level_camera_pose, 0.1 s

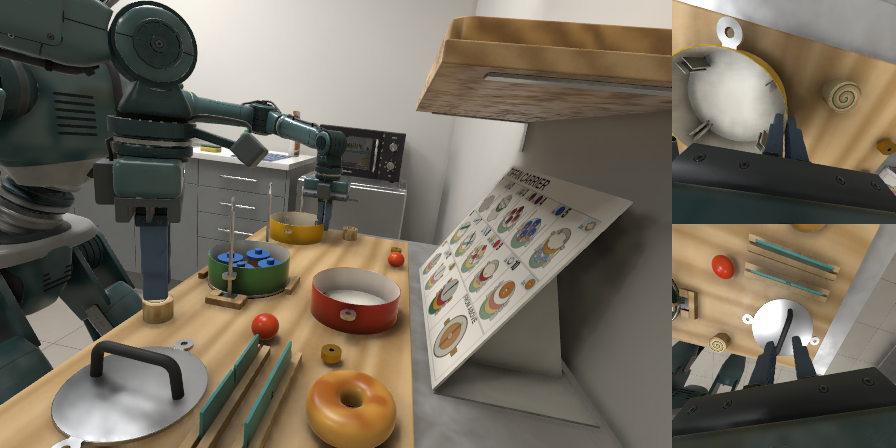R -158 164 336, 0 100 0, 34 0 -94, 23. L -5 254 925, 1 100 -1, 99 -1 -17, 4. Base. Camera 1127, 3 26 97, 99 -11 0
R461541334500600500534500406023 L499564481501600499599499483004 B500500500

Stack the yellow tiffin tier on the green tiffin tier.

L499561481501600499599499483000
